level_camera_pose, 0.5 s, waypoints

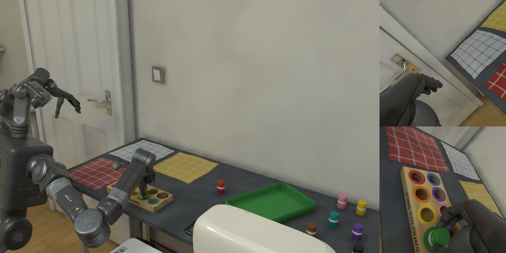R -190 778 1335, 3 100 2, -14 -1 99, 25, tips 15 26 124, 23 66 125, 5 66 125, -10 43 56, -22 42 51. L -608 587 1769, 0 100 0, -74 0 -67, 96, tips 15 12 123, 21 -106 124, 4 -106 125, -13 -107 122, -28 -104 102. Base. Camera 831, 0 35 94, 100 0 0
R452695584503600502486499599025t500500500i500500500m500500500r500500500l500500500 L348647692500600500426500433096t500500500i500500500m500500500r500500500l500500500 B500500500

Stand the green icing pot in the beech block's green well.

R453694584503600501486499599028t500498500i500502500m500502500l501500501
